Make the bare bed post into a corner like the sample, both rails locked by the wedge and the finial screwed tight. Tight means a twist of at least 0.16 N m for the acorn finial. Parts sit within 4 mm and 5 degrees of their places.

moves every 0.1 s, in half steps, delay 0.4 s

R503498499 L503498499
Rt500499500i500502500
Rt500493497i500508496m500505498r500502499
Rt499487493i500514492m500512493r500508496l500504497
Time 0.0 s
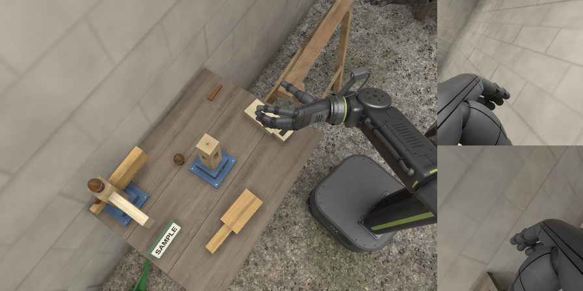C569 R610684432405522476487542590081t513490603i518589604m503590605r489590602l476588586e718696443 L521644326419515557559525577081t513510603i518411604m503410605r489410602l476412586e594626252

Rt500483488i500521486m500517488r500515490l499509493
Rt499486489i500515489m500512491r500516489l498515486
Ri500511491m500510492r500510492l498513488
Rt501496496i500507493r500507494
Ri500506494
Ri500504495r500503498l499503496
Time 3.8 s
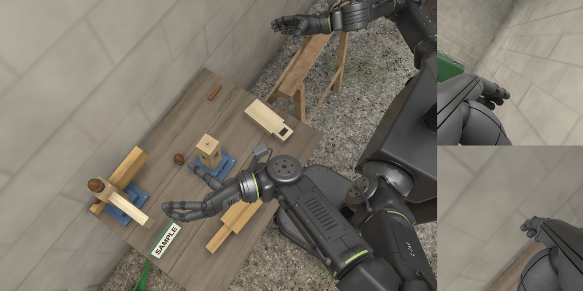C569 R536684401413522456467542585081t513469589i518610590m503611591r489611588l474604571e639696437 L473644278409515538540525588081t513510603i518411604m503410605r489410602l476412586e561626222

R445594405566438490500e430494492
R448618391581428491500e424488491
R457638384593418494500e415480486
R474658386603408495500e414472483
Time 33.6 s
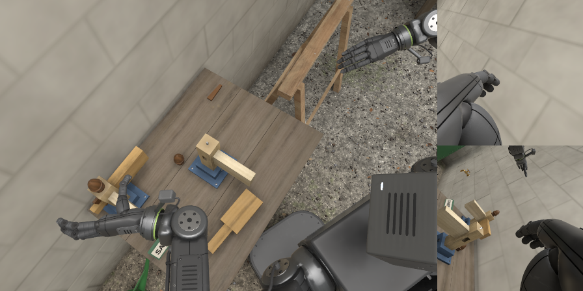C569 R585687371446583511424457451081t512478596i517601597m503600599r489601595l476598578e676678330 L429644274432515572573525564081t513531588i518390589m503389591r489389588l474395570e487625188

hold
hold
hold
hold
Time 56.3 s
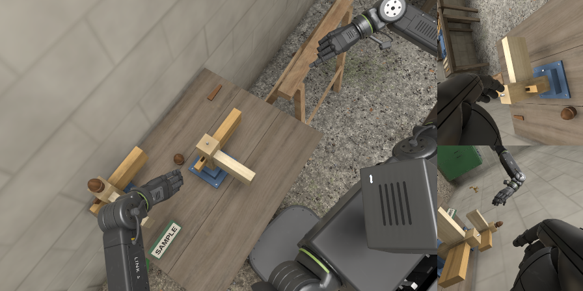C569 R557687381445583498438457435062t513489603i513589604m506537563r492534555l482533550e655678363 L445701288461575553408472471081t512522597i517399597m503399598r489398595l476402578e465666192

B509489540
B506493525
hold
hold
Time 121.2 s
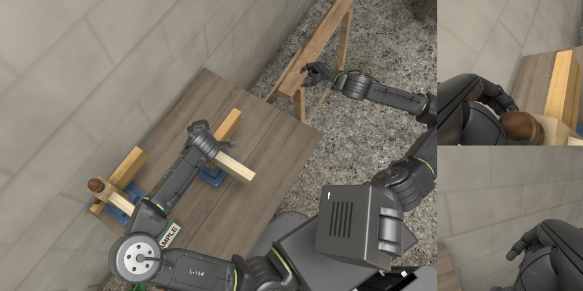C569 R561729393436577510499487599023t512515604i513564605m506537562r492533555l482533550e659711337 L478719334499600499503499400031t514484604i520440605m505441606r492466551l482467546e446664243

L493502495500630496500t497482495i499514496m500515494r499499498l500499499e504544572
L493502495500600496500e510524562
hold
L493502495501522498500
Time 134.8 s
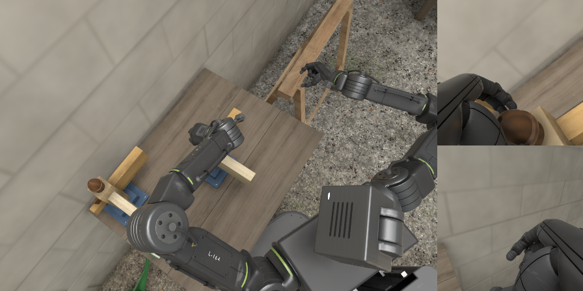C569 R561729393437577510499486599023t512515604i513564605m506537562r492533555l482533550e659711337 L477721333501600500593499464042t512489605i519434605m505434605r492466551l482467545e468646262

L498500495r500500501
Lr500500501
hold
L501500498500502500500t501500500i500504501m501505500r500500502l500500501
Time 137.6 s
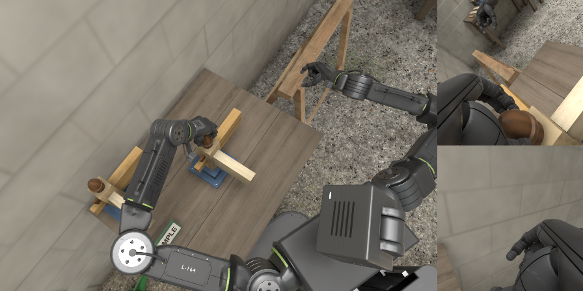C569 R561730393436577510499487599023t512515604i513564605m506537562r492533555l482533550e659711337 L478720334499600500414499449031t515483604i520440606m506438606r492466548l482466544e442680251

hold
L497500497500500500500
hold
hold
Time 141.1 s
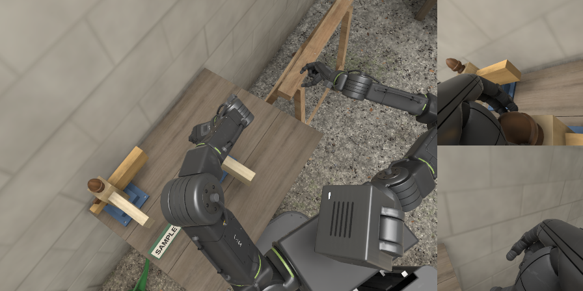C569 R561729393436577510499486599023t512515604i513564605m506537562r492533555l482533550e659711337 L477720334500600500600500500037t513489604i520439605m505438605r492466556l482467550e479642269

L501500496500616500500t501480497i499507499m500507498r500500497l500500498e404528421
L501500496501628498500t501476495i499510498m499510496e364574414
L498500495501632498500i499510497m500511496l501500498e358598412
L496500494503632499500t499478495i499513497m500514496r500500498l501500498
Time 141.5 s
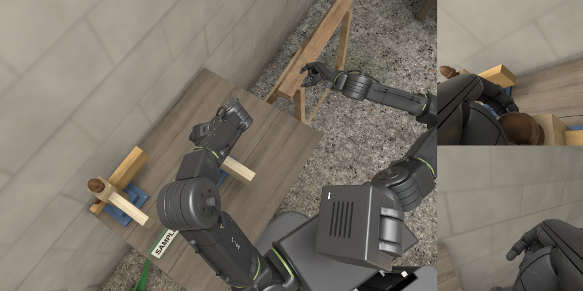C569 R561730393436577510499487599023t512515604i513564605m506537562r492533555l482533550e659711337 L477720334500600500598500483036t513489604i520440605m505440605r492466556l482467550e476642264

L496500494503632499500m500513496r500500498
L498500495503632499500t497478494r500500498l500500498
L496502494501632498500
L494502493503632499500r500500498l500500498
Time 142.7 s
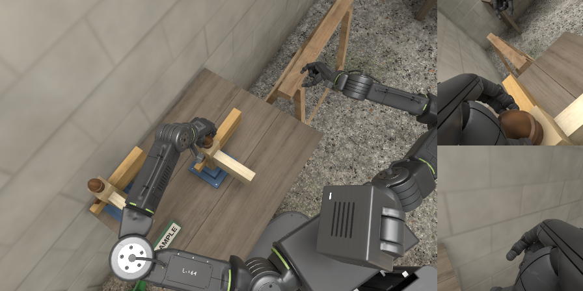C569 R561729393436577510499486599023t512515604i513564605m506537562r492533555l482533550e659711338 L478720334499600500424499435031t515483604i521439606m505439606r492466549l482467544e442679250

hold
hold
L499500497500500500500
hold
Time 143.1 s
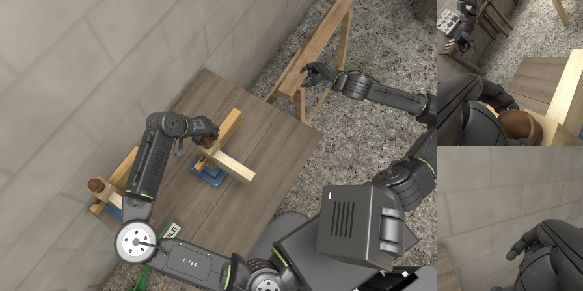C569 R561729393436577510499486599023t512515604i513564605m506537562r492533555l482533550e659711338 L478720334500600501408501461031t514483604i521439606m505439606r492465548l482466543e443679254

hold
L496500499t499480495i498513497r499499500
L499500497
hold
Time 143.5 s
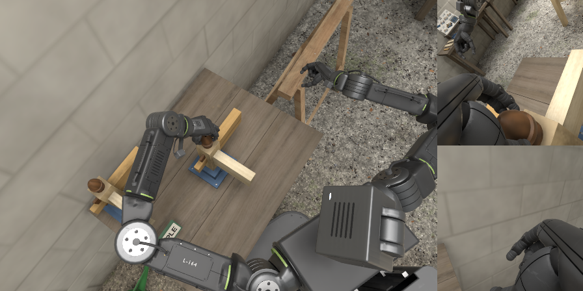C569 R561729393436577510499486599023t512515604i513564605m506537562r492533555l482533550e659711338 L478720334500600501408501462032t513484604i521440605m505439606r492465547l482465543e443679254

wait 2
Lt500479495
L497500497500498500500t500489498i499506499m500508498
L493500497498494499500t500499500i500499500m500501500
L490502498497468501500t500501500m500499500
L492502499497428501500t500502500i500499500m500499500
L494502498499392502500t500503500i500499500m500499500e498456435
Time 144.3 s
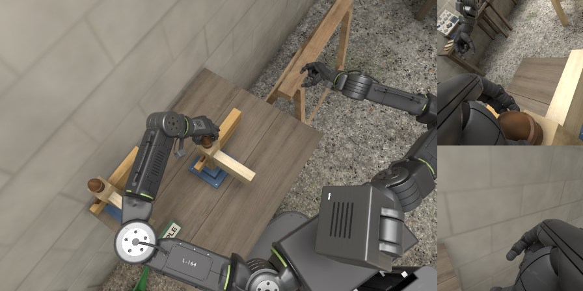C569 R561729393436577510499486599023t512515604i513564605m506537562r492533555l482533550e659711337 L478720334500600501408501461032t513485604i521440606m505440606r491464547l482465543e443679254

L497500497500372500500t500503500i499500500m500499500
L498498495503366499500i499499500m500497500e526410450
L500498496503364499500i499500499m500497499e534414475
L501496496503364499500t500501500i499500499e533434502
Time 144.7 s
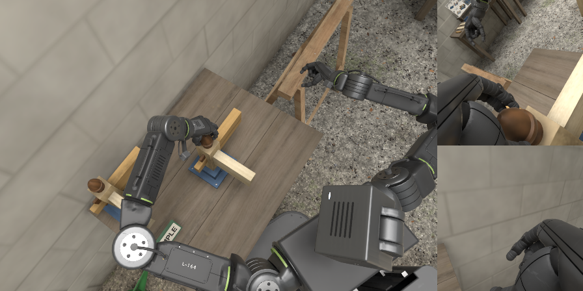C569 R561729393436577510499486599023t512515604i513564605m506537562r492533555l482533550e659711337 L477721334498600499431498427039t513487604i522435606m506436606r491464547l482465543e442677248

L503496499503364499500m500500499
L500496500504362501500m500501500
L500496500504362501500i500501500
L500496500503362503500i500499500r500501501l500500501e583432589
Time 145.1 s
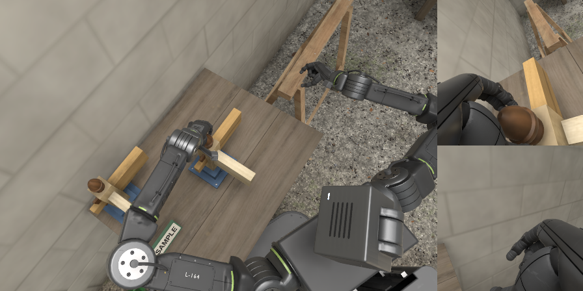C569 R561729393436577510499486599023t512515604i513564605m506537562r492533555l482533550e659711337 L477721333500600498502498400042t513489604i521434605m506433605r491464547l482465543e446663242

L501498498501362503500t500499500i500499500r500500503l500501503e610424597
L501498498499362504500r500502505e637420599
L501496498499362504500r500501503l501501504e641438596
L501494498500386504500i500501500l501501503
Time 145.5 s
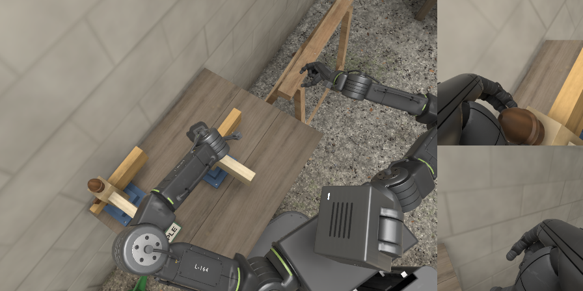C569 R561729393437577510499486599023t512515604i513564605m506537562r492533555l482533550e659711338 L477721333501600499565499424042t513489604i520434605m506434605r491464548l482465543e455654252

L501496498501428503500r500500502
hold
Ll500500502
Lr500500502
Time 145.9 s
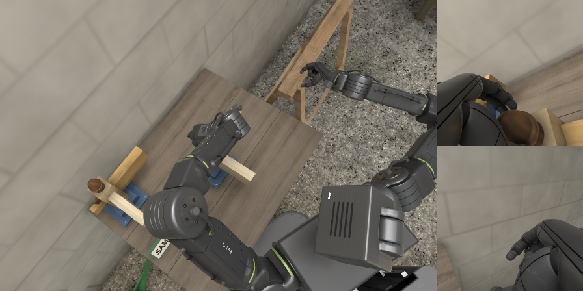C569 R561729393436577510499487599023t512515604i513564605m506537562r492533555l482533550e659711337 L478721334501600499600499491042t513488605i520434605m506434605r491466552l482467548e476643267

hold
Li500503500m500503500
L499498497500504500500i500505500m500505500
L499498497500508500500m500505500
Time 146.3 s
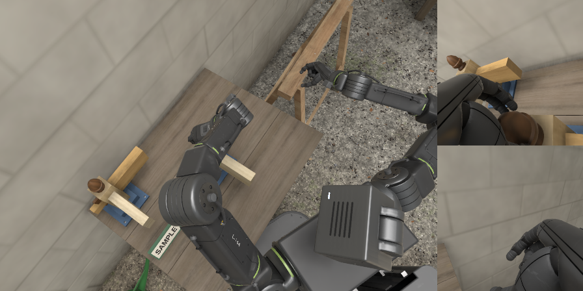C569 R561729393437577510499486599023t512515604i513564605m506537562r492533555l482533550e659711337 L477721334500600500600500505042t513488605i520434605m506434605r491466554l482467550e479643270

L499498497500510500500i500504500m500505500
L500498496500512500500i500504500m500505500
L500500496500512500500i500504500m499500500
L500500496500518500500i500499500m500501499
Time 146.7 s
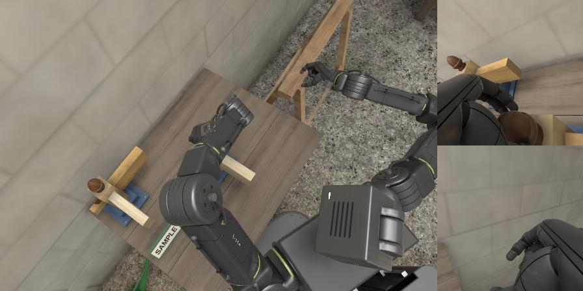C569 R561729393436577510499487599023t512515604i513564605m506537562r492533555l482533550e659711337 L477720334500600500600500503037t513488605i520439605m506438605r491466555l482467550e478643270

L499500497502550501500t500490499i499503499m500505498l501500499e478494470
L499500497502588501500t501482497i499507498m500509497r500500498l501500498
L500500496500616500500t501480496i499509498m500510497e408526423
L500500496501628498500t501478495i499509498m500511497r500500498l501500498e373568413
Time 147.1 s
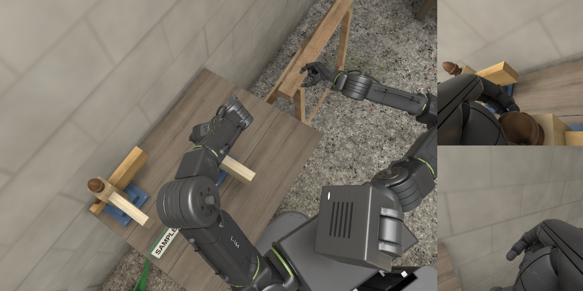C569 R561729393436577510499486599023t512515604i513564605m506537562r492533555l482533550e659711337 L477720334500600499600500493036t513488605i520440605m505440605r491466555l482467550e477643268

L500500496501632498500i498510498m500512496r500500498l501500498e363598412
L498500495501632498500r500500498
L498500495501632498500r500500498l500500498
L498500495501632498500
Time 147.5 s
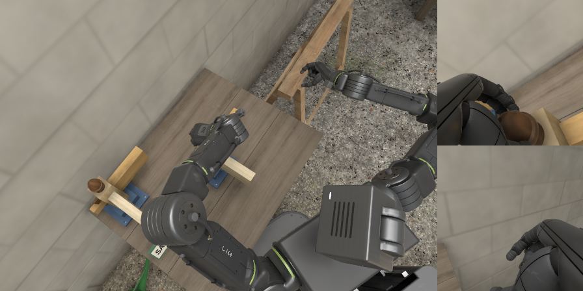C569 R561729393436577510499486599023t512515604i513564605m506537562r492533555l482533550e659711337 L477721334500600499581500442032t514485604i520441605m505440605r491466553l483467548e465646257

L498500495503632499500t498480495i499512497r500500498l500500498
L496502494503630499500
L496502494501630498500
L496502494501632498500r500499498l500499499e479574537
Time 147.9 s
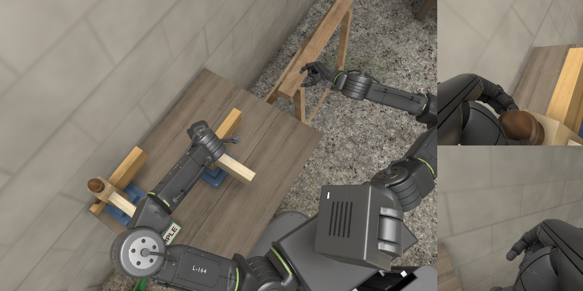C569 R561729393436577510499487599023t512515604i513564605m506537562r492533555l482533550e659711337 L478720334500600499518499402032t515485604i520440605m505440605r492466551l482467546e448661245

L494502493500634496500
L494502493500626496500e504544571
L496502494500590496500t498482496m499515495r500499499l500499499e509526559
L496502494499550497500
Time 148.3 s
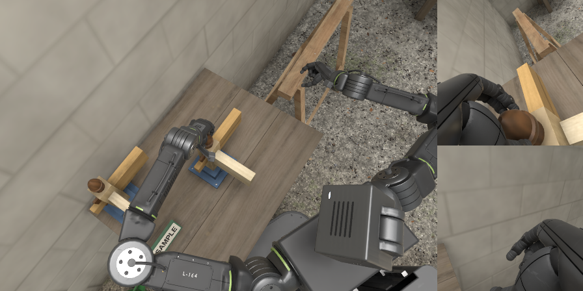C569 R561729393436577510499487599023t512515604i513564605m506537562r492533555l482533550e659711337 L478720334498600499446499416032t514484604i520440605m506439605r492466549l482467544e442675244

hold
hold
hold
hold
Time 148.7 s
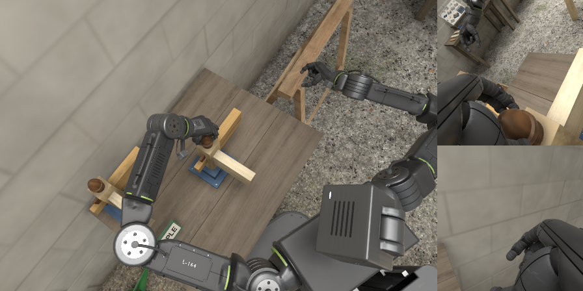C569 R561730393436577510499487599023t512515604i513564605m506537562r492533555l482533550e659711338 L478720334500600501409500459031t513483604i520439605m505439606r492465548l482465543e442680253

L497500497500500500500
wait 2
L497500497
L497500497500498500500t500489498i499508498m500509497
L495500496498494499500t500498500i500501500m500502500
L493502495498476499500t500501500i500499500m500499500
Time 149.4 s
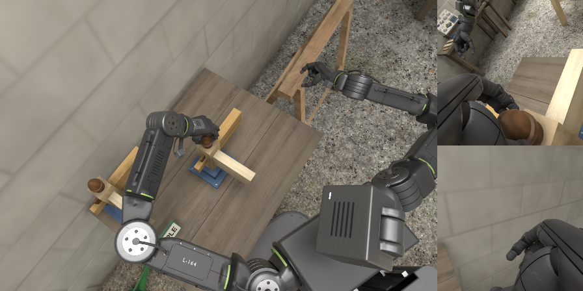C569 R561729393436577510499486599023t512515604i513564605m506537562r492533555l482533550e659711338 L478720334500600501408500462031t512483604i520439605m505439606r492464547l482465543e443680254

L493502495498436499500t500501500i500499500m500498500
L495502496498398499500t500502500i500499500m500499500e496460438
L497500497500374500500t500503500i499499500m500499500
L500498496500366500500t500503500i499499500m500499500
L500498496503364499500i499499500m500499499e528422472
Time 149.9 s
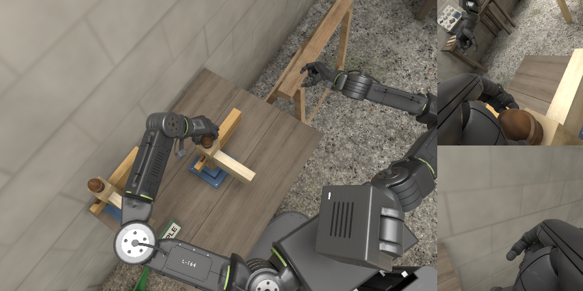C569 R561729393436577510499487599023t512515604i513564605m506537562r492533555l482533550e659711337 L478721334500600500413500450036t512484604i521436606m505436606r492464547l482465543e442680251

L501498498503364499500e535426499
L501498498503364499500
L500496500502362501500i500501499
L500496500501362503500e566428573
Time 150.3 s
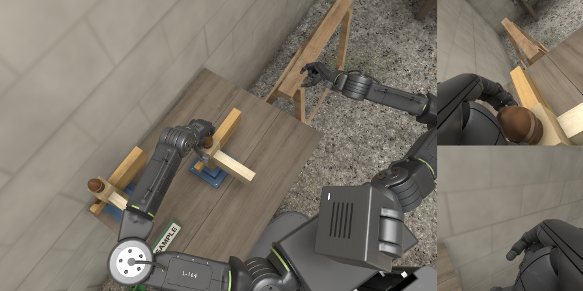C569 R561729392436577510499486599023t512515604i513564605m506537562r492533555l482533550e659711337 L477721333499600499470499405041t512487604i520433606m505434606r492464547l482465543e444669242

L500496500501362503500r500501504l500501503e584426587
L500498500501362503500r500501503e606424596
L501498498500362504500i500500501r500502504l500501505e630422596
L501496498500362504500t500499500r500501504e641436596
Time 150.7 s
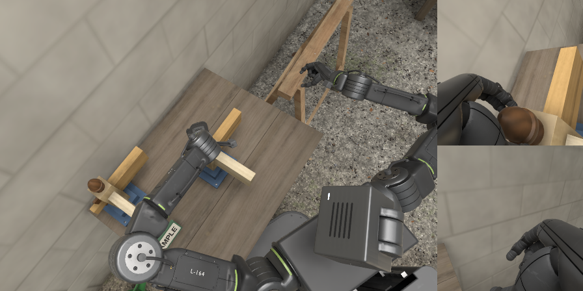C569 R561729393437577510499486599023t512515604i513564605m506537562r492533555l482533550e659711337 L477721333501600499546498411041t512488604i520434605m505434605r492464547l482465543e452657248

L501496498500378504500l501501502
L501496498500418504500t501498500e572486556
Ll500500501
Lt501499500
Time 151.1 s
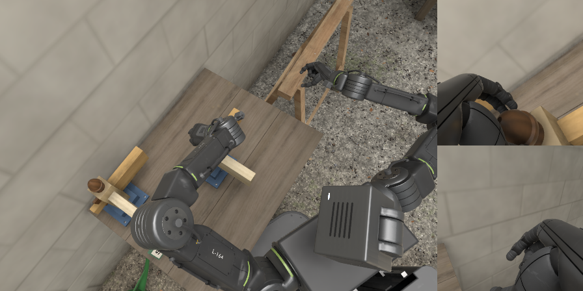C569 R561729393437577510499486599023t512515604i513564605m506537562r492533555l482533550e659711337 L477721334501600500598499479042t512488604i520434606m505434605r492467553l482467548e470645263

hold
hold
L499498497500504500500t499500500i500503500m500502500r500500501l501500501
L499500497500508500500i500506500m500505500
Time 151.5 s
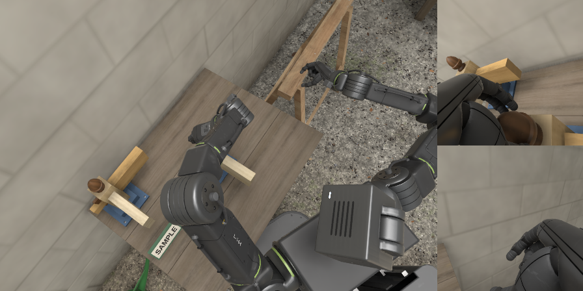C569 R561729393436577510499487599023t512515604i513564605m506537562r492533555l482533550e659711338 L477721334500600500600500505041t513488604i520434606m505434605r492466554l482467549e479643270

L499498497501510498500i500506500m500505500r500500501
L500498496501512498500i500507500m500505500
L500498496500512500500i500507500m500505500
L500500496500518500500i499502500m500505500
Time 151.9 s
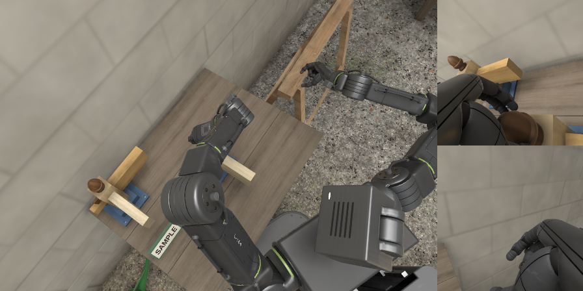C569 R561729393436577510499487599023t512515604i513564605m506537562r492533555l482533550e659711337 L477721334499600500600501503039t513488605i520437606m505436605r492466555l482467550e479643270

L499500497500550500500t500499500i499503499m500501500
L501500498500588500500t501489499i499507498m500503499l500500499e449500443
L501500496501618498500t501481497i499511497m500507497r500500498l500500498e406528422
L502500494501628498500t501476495i498513497m500510496e373566413
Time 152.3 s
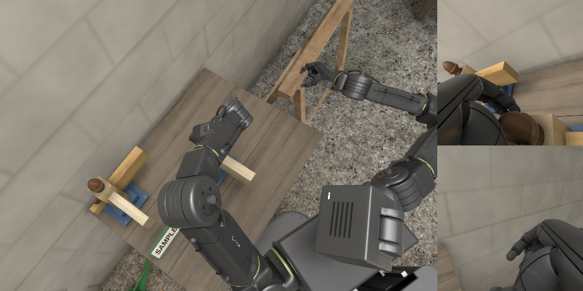C569 R561729393436577510499486599023t512515604i513564605m506537562r492533555l482533550e659711337 L477721334500600500600500496035t513489605i521442606m505441606r492466555l482467550e478642268

L500500496501632498500i498513496m499511496r500500497l500500498e361596411
L498502495503632499500i498514496l501500498
L496502494503632499500t500479495r500500498
L497502492503632499500t499478495r500500498l500500498
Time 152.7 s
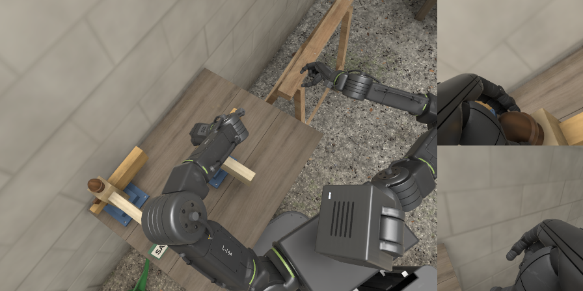C569 R561729393436577510499486599023t512515604i513564605m506537562r492533555l482533550e659711337 L478721334500600499582499442032t514486605i521442606m505440605r492466554l482467549e465646258

L496502494503632499500
L494502493503632499500t498479495r500500498l500500498
L494502493503632499500
L493502495501632498500t498480495r500499498l500499498e479576537
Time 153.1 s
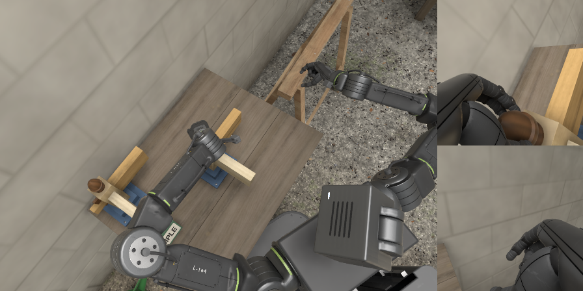C569 R561729393436577510499487599023t512515604i513564605m506537562r492533555l482533550e659711337 L478721334500600499509499400031t514485605i521442606m504441605r492467551l482467546e448661245

L493502495501632498500e492564559
L493502495501626496500e506542573
L493502495501592496500t497481495i497516495m501513495r499499499l500499499e509524559
hold
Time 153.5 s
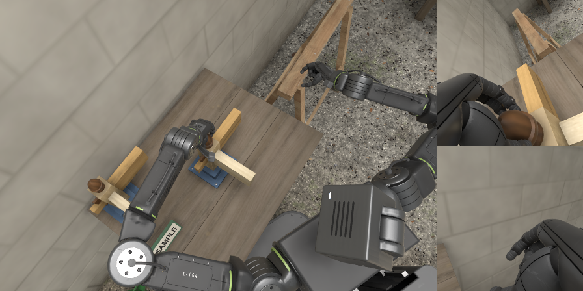C569 R561729393436577510499486599023t512515604i513564605m506537562r492533555l482533550e659711337 L478720334498600499445499416031t514484604i521441606m504440606r492466549l482466544e442675244

hold
hold
Lr500499499
hold
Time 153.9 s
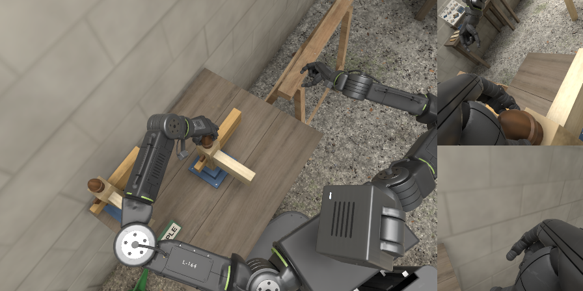C569 R561729393436577510499486599023t512515604i513564605m506537562r492533555l482533550e659711338 L478720334500600501409500460031t513484604i521441606m505439606r491465548l482465543e443680253

L497500497500500500500
hold
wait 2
L494500498500496500500t500489498i499510498m500509497
L493502497498484499500t500498500i500502500m500502500
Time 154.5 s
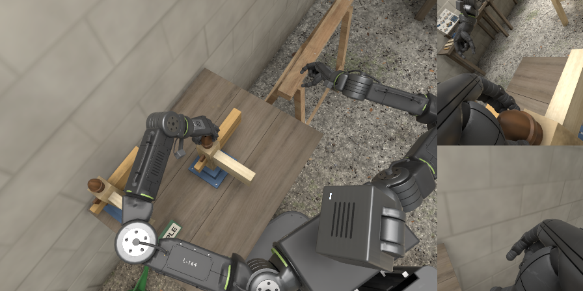C569 R561729393436577510499486599023t512515604i513564605m506537562r492533555l482533550e659711338 L478720334500600501408500461031t512484604i521441606m506439606r491464547l482465543e443680254

L493502497498448499500t500501500i500499500m500499500
L493502497497408501500t500501500i499499500m500499500e495468447
L494502498499380502500t500502500i499499500m500499500e502446434
L497500497500368500500t500503500i499499500m500499500
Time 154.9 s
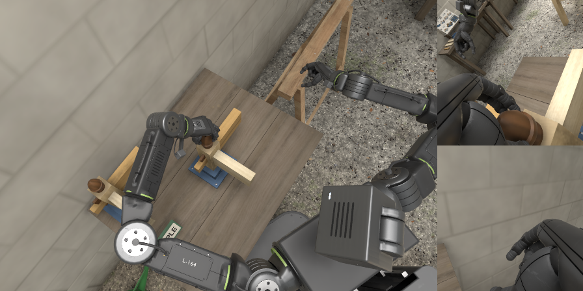C569 R561729393436577510499486599023t512515604i513564605m506537562r492533555l482533550e659711337 L478720334500600501409500459032t512485604i522441606m506438606r491464547l482465543e442680253

L500500496503364499500t500504500i499499499m500497499
L499498497503364499500t500502500e534422490
L499498497503364499500i498501499e536436518
L501496498502364501500
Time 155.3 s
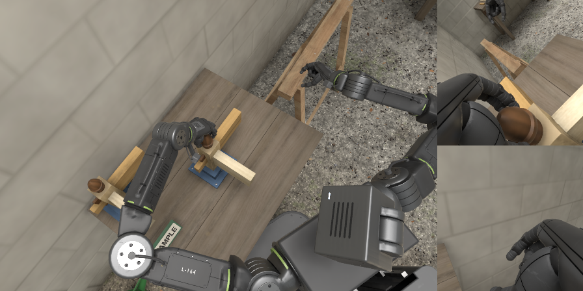C569 R561729393436577510499486599023t512515604i513564605m506537562r492533555l482533550e659711337 L477721334499600499456498410039t512487604i522435606m506435606r491464547l482465543e443673244

L500496500504364501500
L500496500503364503500i500501500e570438585
L500498500501364503500i500498500m499501500r500502502l500501501e594430595
L501498498499364504500t501499500i500498500r500502505l500502504e629416598
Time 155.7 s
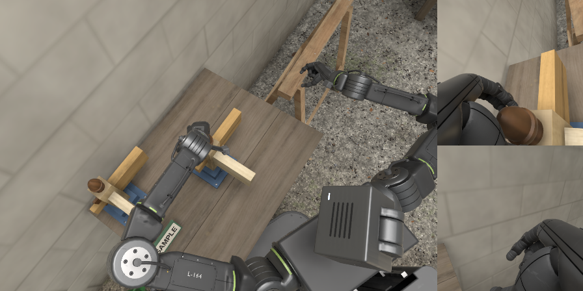C569 R561729393436577510499486599023t512515604i513564605m506537562r492533555l482533550e659711337 L477721333501600498523498403042t512489604i520435605m506433605r491464547l482465543e448661245

L501498498499364504500r500501505e651420598
L501496498499370504500e641444590
L501494498500406504500t501498500l501500501
L501496498499448502500r500500501l501500501
